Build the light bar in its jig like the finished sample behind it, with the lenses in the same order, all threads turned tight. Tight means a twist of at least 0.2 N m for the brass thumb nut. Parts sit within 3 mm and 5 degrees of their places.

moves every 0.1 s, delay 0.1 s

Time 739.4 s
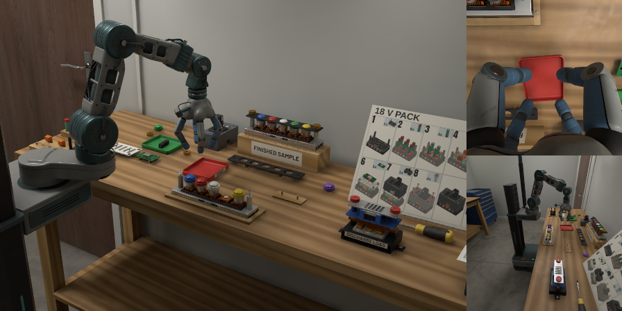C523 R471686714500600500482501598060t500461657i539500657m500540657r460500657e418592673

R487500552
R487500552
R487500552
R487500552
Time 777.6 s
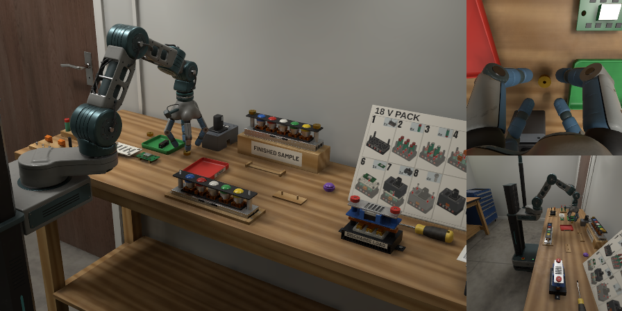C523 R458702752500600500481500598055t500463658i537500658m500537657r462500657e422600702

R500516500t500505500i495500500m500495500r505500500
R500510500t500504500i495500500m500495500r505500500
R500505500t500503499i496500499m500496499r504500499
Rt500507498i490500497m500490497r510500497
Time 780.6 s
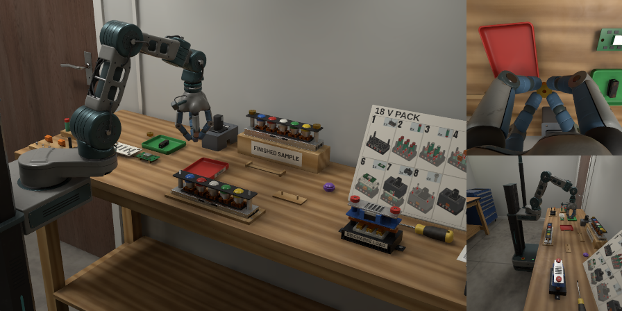C523 R468687732500600500481500598019t500481657i519500657m500519657r481500657e420594687

R523497452
R523499452e506500473
R522499452
R522499451
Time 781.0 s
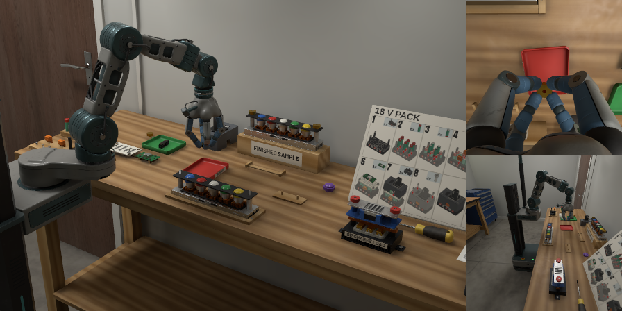C523 R479686709500600500481500598019t500481657i519500657m500519657r481500657e422594673

R522500452
R523500452
R523500452
R522500452
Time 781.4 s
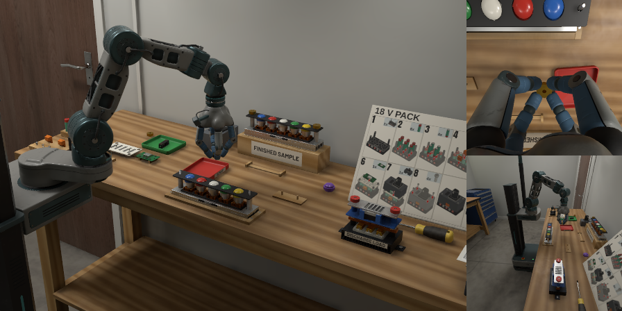C523 R488686688500600500481500598019t500481657i519500657m500519657r481500657e425595664

R522500453
R523500452
R523500451
R522500452
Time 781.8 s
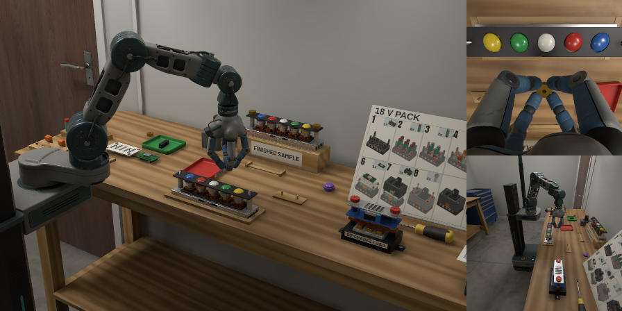C523 R498686667500600500481500598019t500481657i519500657m500519657r481500657e431597656

R522499452
R522499453
R519500460
R515500468
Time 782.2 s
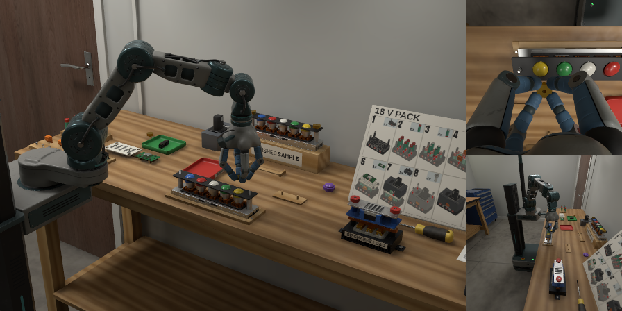C523 R506686650500600500481500598018t500481657i519500657m500519657r481500657e436601650

R510500478
R507500486
R504500493
R502499496
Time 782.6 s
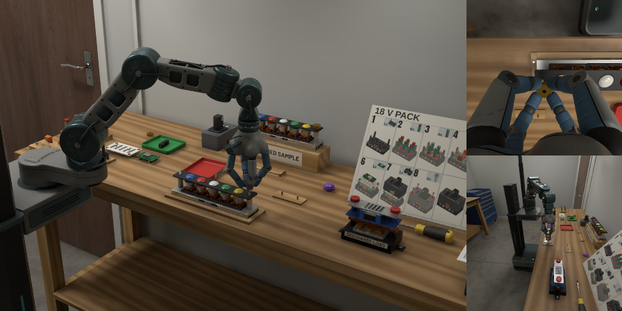C523 R510686641500600500481500598018t500481657i519500657m500519657r481500657e440605645

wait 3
R500500501
hold
R500500501
R500500501
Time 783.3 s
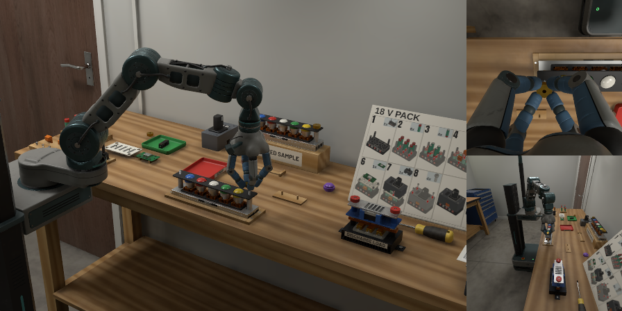C523 R511686641500600500481500598018t500481657i519500657m500519657r481500657e440605645

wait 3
R500501500
R501502500
R500503500
R500505500
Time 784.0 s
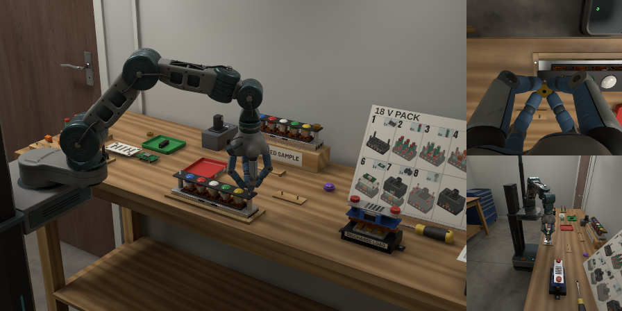C523 R511687641500600500481500598018t500481657i519500657m500519657r481500657e441605645

R500506500
R500506500
R500505500
R500505500
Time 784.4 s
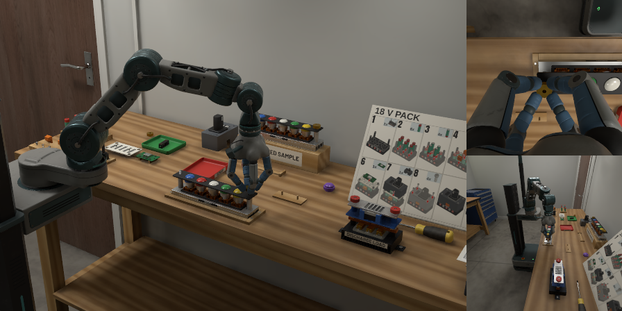C523 R511689641500600500481500598018t500481657i519500657m500519657r481500657e441606645

R500505500
hold
R500501500
hold
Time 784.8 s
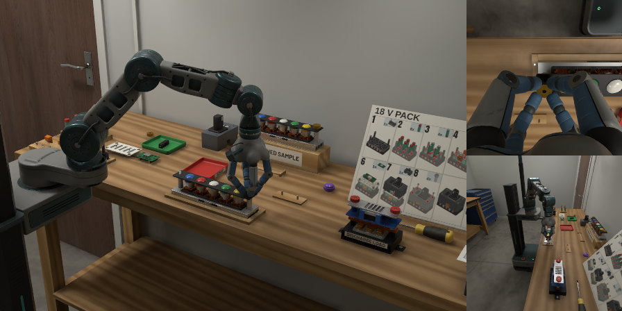C523 R511691641500600500481500598019t500481657i519500657m500519657r481500657e441606645

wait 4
R500499499
hold
hold
R500500499500523500500e499501499
R500500499500546500500
R500500499500556500500
R500500499500557500500
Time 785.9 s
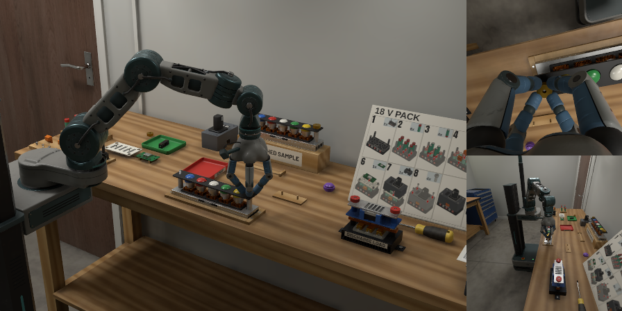C523 R511691641500600500513500599019t500482657i519500657m500519657r481500657e441606645

R499500500500557500500
R499500500500557500500
R499500500500557500500
R500500500500556500500i482501490r517501491
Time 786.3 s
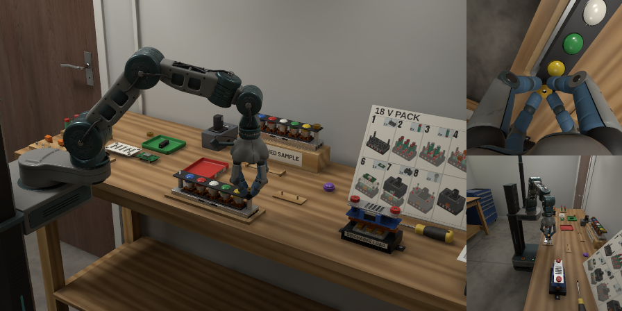C523 R511691641500600500588500548019t500482657i519500657m500519657r481500657e442605649

R500500500500556500500t500509496i482501490r517501491e501500503
R500500500500556500500i482501490r517501491
R500500500500556500500i482501490r517501491
R500500500500556500500t500510495i481501490r517501491
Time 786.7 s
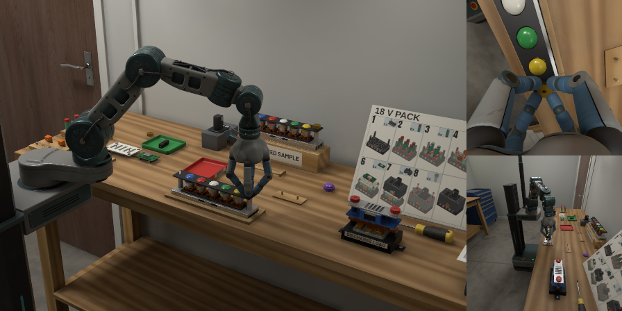C523 R511691641500600500595500468019t500481657i519500657m500519657r481500657e442605651

R500500500500556500500i482501490r517501491
R500500500500556500500i482501490r517501491
R501500500500556500500i482501490r517501491
R501500500500556499500i482501490r517501491
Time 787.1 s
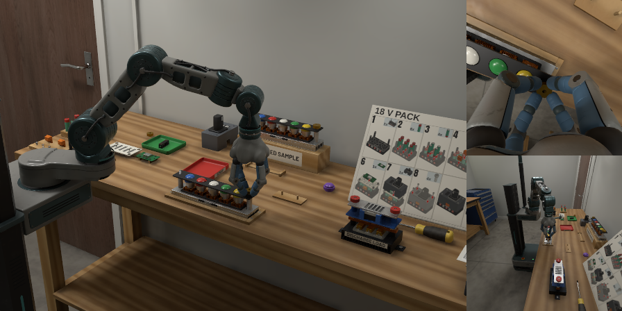C523 R511691641500600500540500409019t500481657i519500657m500519657r481500657e443605654

R501500500500556499500i482501491r517501491
R501500500500556500500i482501491r518501491
R501500500500555500500i482501491r518501491e501500502
R501500500500556500500t500507496i486501493m500487493r513501493
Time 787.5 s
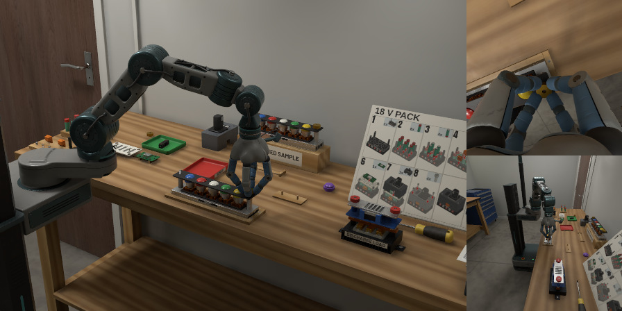C523 R511691641500600500470500405019t500481657i519500657m500519657r481500657e443605656

R501500499500556499500t500502499i495500498m500495498r505500498
R501500499500548499500t500499500i501500500m500501500r499500500
R501500499500510500500t500497500i503500500m500503500r497500500
R500499500500469500500t500496500i504500500m500504500r496500500
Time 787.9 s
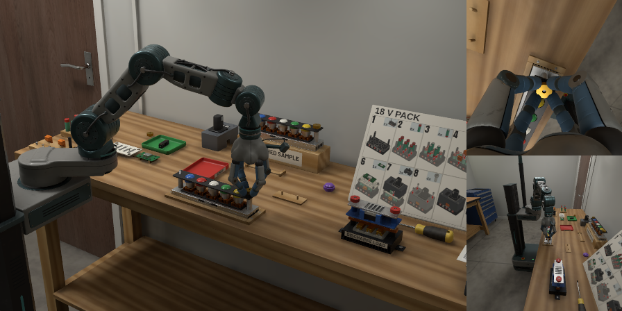C523 R511691641500600500411500454021t500480657i519500657m500520657r480500657e444605657

R500499500500448500500
R499498500500443500500
R500499500500443500500i502500500
R500500501500443500500
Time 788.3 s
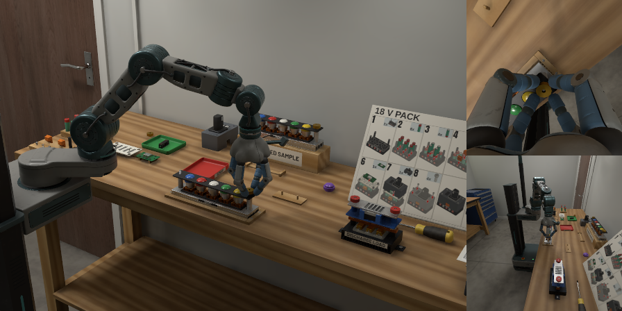C523 R511691641500600500454500411028t500477657i523500657m500524657r476500657e443605655

R499500500500443500500t500499501m500501500r499500500
R499500500500443500500i501500500
R500500500500444500500e498499491
R500500500500444500500t500499500
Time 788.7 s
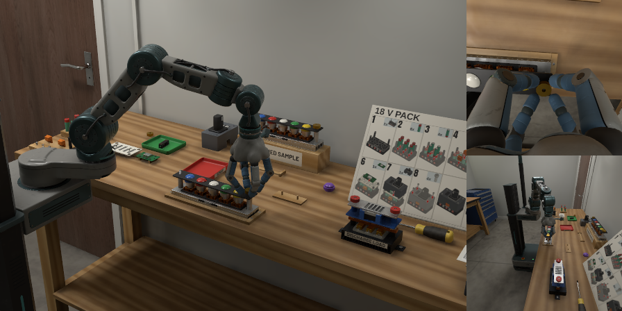C523 R511691641500600500545500411030t500476658i524500657m500525657r475500657e443604652

R500499499500444500500
R500499500500443500500
R500500501500443500500
R500500500500444500500
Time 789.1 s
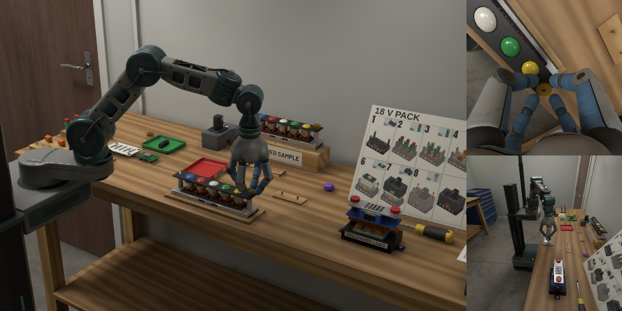C523 R511690641500600500596500474031t500475657i525500657m500525657r475500657e442604650

R500500500500444500500
R500500501500443500500
R500500500499443500500
R500500500499444500500e498503493
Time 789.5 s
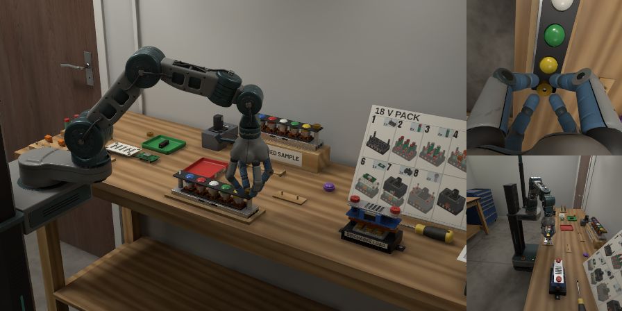C523 R511690641500600500584500554031t500475657i525500657m500525657r475500657e442605648

R499500500500444500500
R499500499500444500500
R500500500500444500500
R500500501500443500500
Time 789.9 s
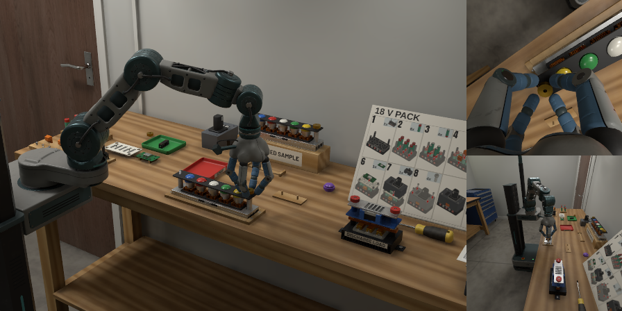C523 R511690641500600500517500599031t500475657i525500657m500525657r475500657e441606645

R500500500500443500500
R500500500500444500500t500505500i495500500m500495500r505500500
R500500501500444500500
R500501500500447500500t500505500r505500500
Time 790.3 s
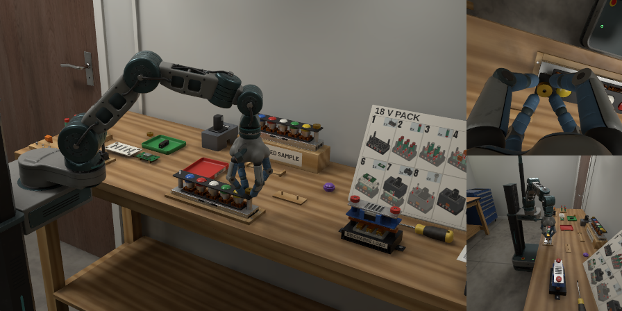C523 R511691641500600500438500579027t500477658i523500657m500523657r477500658e441607643

R500501500500467500500t500505500i495500500r505500500
R500500500500488500500t500503499i496500498m500495498r505500498
Rt500506496i489500494m500488494r511500494
Rt500510493i483500490m500482490r517500490
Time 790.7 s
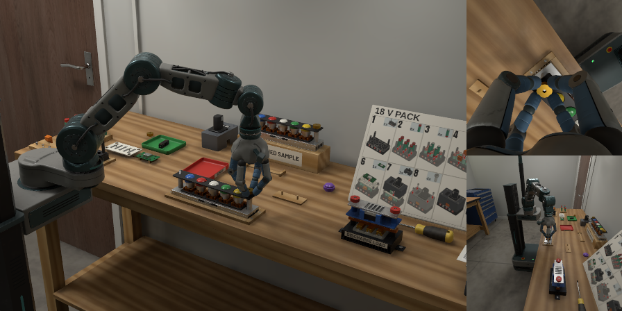C523 R511691641500600500412500548022t500480658i520500658m500521658r480500658e441608643

R500500500500504499500t500511494i483500491m500482491r517500490
R500499500500523499500t500510495
R500499500500544500500t500509496m500484492r516500492e500499501
R500499500500554500500
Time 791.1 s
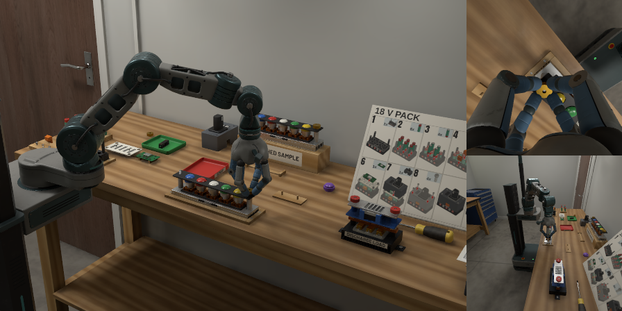C523 R511691641500600500426500567019t500481656i519500656m500519657r481500657e441607643

R500499500500556500500
R500499500500557500500
R500499500500557500500
R500499500500556500500
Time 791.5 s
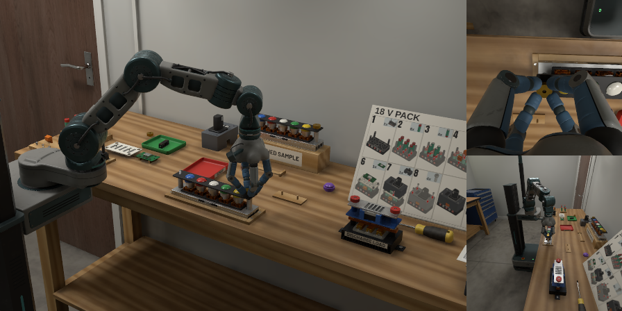C523 R511691641500600500499500600019t500481656i519500656m500519657r481500657e441606645

R500500500500556500500
R500500500500556500500e501500503
R500499500500556500500
R500499500500556500500
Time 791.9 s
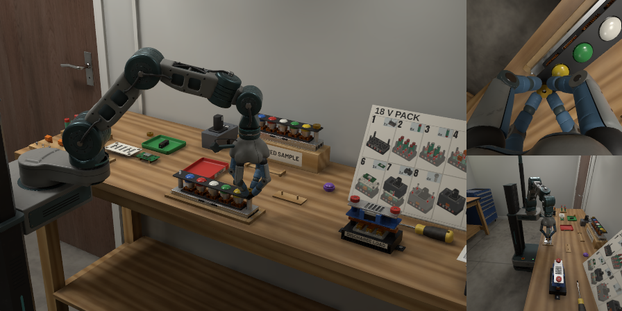C523 R511691641500600500565500576019t500481656i519500656m500519657r481500657e442605647

R500500500500557500500
R500500500500557500500
R500499499501556500500
R500499499501556500500
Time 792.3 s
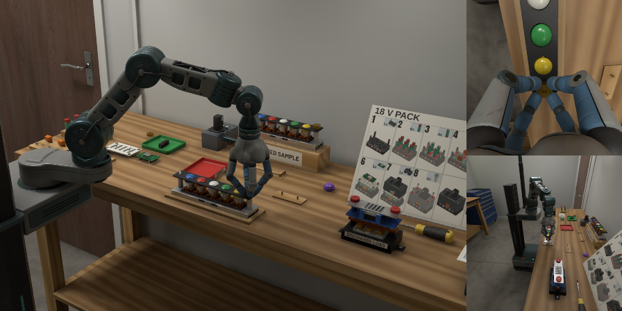C523 R511691641500600500600500492019t500481656i519500656m500519657r481500657e442605650

R500500500500556500500
R500500500500556500500
R500500500500556500500e501500503
R500500499500556500500
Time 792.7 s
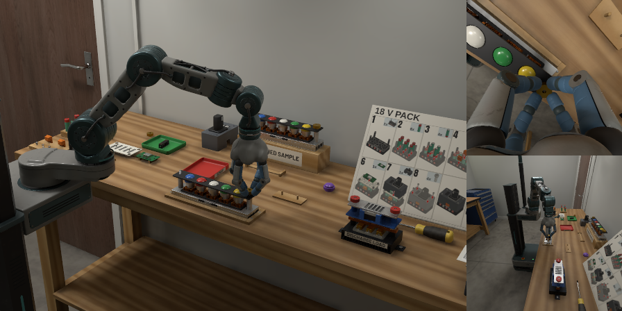C523 R511691641500600500570500428019t500481656i519500656m500519657r481500657e443605652

R500500499500556500500
R500500500500557500500
R500500500500557500500
R500500500500556500500
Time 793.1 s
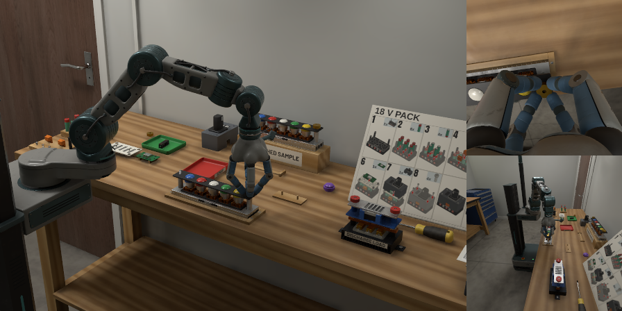C523 R511691641500600500494500400019t500481656i519500656m500519657r481500657e443605654

R500500500500556500500t500507497i488500494m500488494r513500494
R500500499500556500500t500502499i496500498m500496498r504500498
R500500499500549500500t500499500i501500500m500501500r499500500
R500499500500510500500t500497500i503500500m500503500r497500500
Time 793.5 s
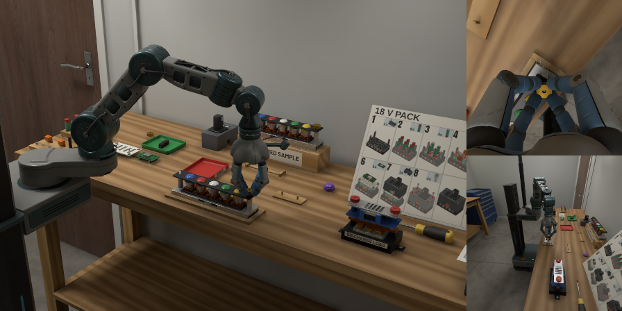C523 R511691641500600500422500437020t500481656i519500657m500519657r481500657e444606657

R500499500500468500500i503500500e498497495
R500498500500448500500
R500498500500444500500m500501500
R500499501500443500500
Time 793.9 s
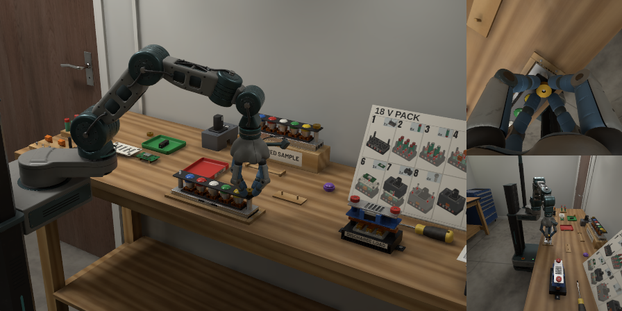C523 R511691641500600500439500421025t500478656i522500657m500522657r477500657e443605656

R500500500500443500500r499500500
R499500499500443500500t500499500i501500500m500502500
R499500500500443500500t500498501i502500501
R500500500500444500500r499500501
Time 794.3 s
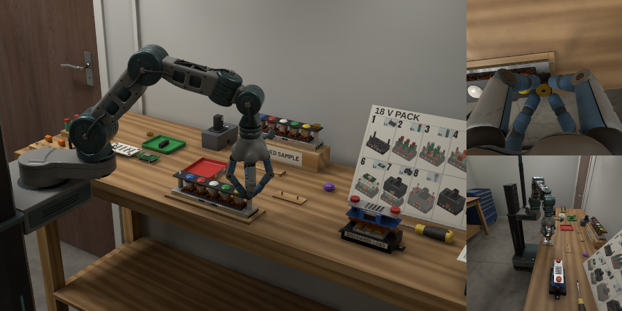C523 R511691641500600500518500402026t500477656i523500657m500523657r477500657e443605654

R501499500500444500500r499500500
R500499500500444500500t500499500i501500500e498500491
R500500500500443500500m500501501r499500500
R500500500500443500500
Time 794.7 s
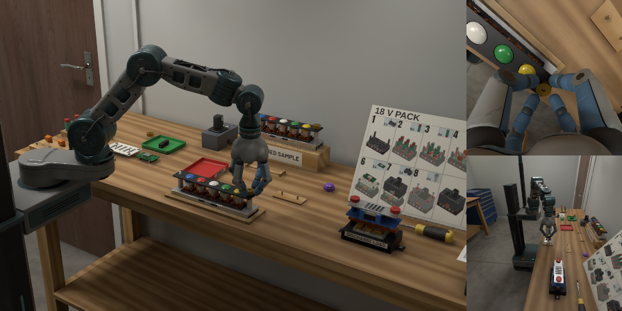C523 R511690641500600500590500456030t500476657i524500657m500524657r476500657e442605650

R500500501500444500500
R499500500500444500500
R499500499500444500500
R500500500500443500500
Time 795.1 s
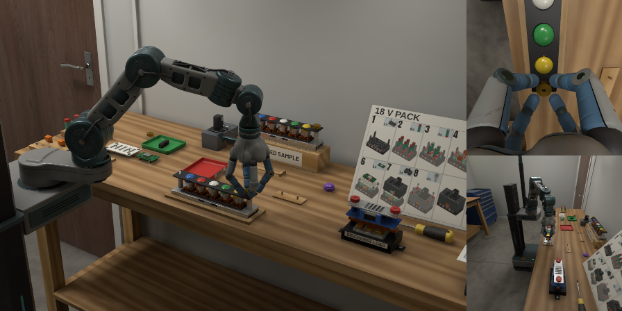C523 R511691641500600500593500538031t500475657i525500657m500525658r475500657e442605648

R500500501499443500500
R500500500499444500500
R500500500500444500500e500504492
R500500500500444500500
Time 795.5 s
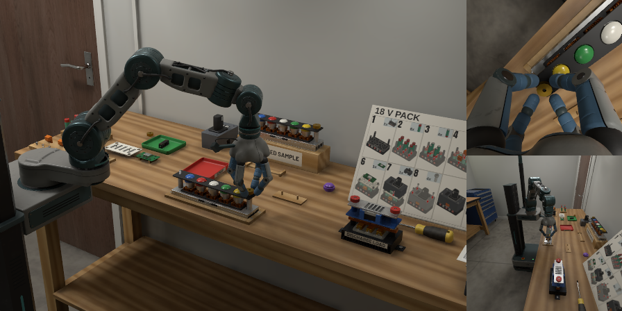C523 R511691641500600500544500590031t500475657i525500657m500525658r475500657e441605647

R500500500500444500500
R500500501500443500500
R500501500500443500500t500504500i495500500m500494500r505500500
R500501499500444500500
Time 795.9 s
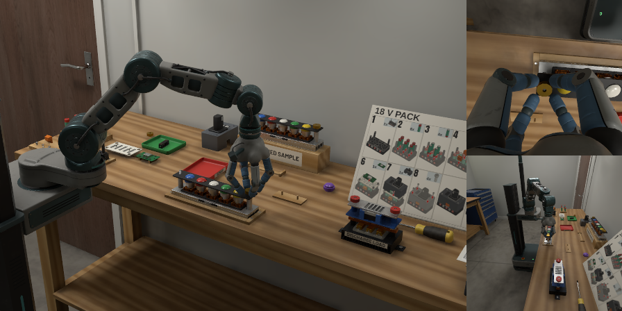C523 R511691641500600500453500588031t500475657i525500657m500525658r475500657e441607644

R500501500499448500500t500504500r505500500
R500500501499466500500t500504500i495500500m500499499r505500500
Rt500501500i498500499m500497499r502500499
Rt500504498i492500496m500490496r508500496
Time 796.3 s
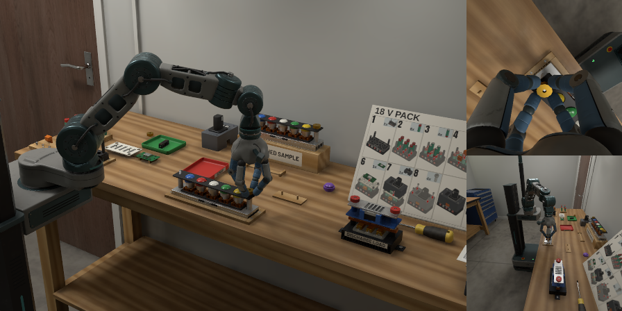C523 R511691641500600499412500547024t500479657i521500658m500522658r479500658e441608643

Rt500507496i487500493m500484493r514500493
R500500500m500485493r514500493
hold
R500499500500512500500
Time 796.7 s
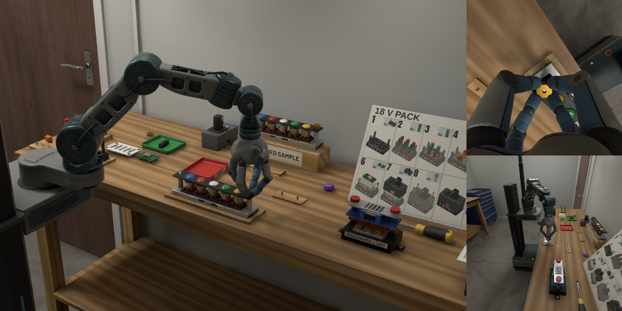C523 R511691641500600500411500546020t500480657i519500657m500520658r480500657e441608643

R500500500500534500500m500487494
R500500500500551499500e499498500
R500500500500556499500t500507497i486500494m500485493r515500493
R500500500501556500500t500509496i484500493m500483492r516500492
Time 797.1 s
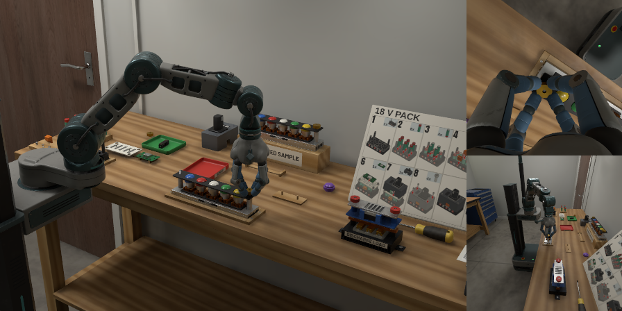C523 R511691641500600500438500579020t500480656i520500657m500520658r480500657e441607644

R500500500500557500500t500510495i483500491m500481490r518500490
R500500500500557500500r518500491
R500500500500557500500m500482491
R500500500500556500500
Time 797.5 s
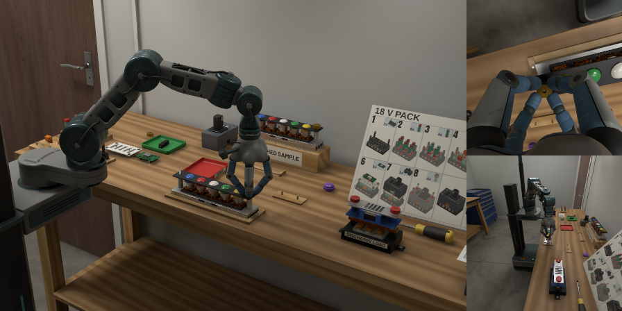C523 R511691641500600500517500599020t500481656i519500657m500519657r481500657e441606645

R500500500500556500500
R500500500500557500500
R501500500500557500500
R501500500500556500500e501500502
